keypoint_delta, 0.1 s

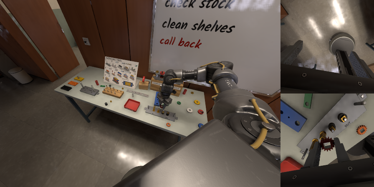R 182 633 468, 0 100 0, 61 0 -79, 32. L -574 277 86, 0 100 0, 88 0 47, 110. Base. Head -28 46. Camera 747, 0 72 70, 100 0 0

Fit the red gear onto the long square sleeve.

R479501508516499499484499502 L499501501 B500500500
